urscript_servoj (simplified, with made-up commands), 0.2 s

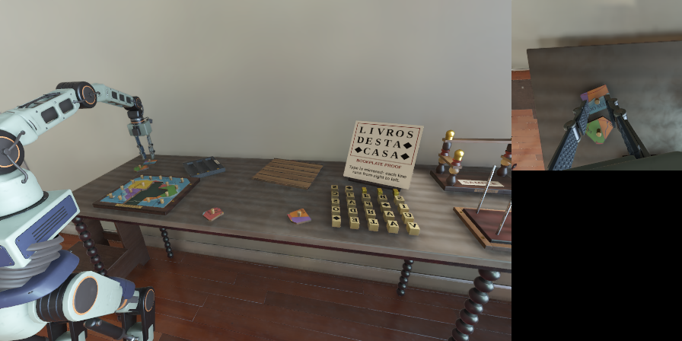R joints 8 71 2 38 -2 67 1, 735 -91 51, 6 -1 -100, -13 -99 0, 36. Torso joints 337. Base. Camera -556 -602 488, 91 -5 -42, -9 -99 -7
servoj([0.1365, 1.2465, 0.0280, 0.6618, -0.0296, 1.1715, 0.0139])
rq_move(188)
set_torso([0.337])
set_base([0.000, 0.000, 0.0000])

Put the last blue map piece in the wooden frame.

servoj([0.1364, 1.2632, 0.0274, 0.6685, -0.0295, 1.1461, 0.0139])
rq_move(200)
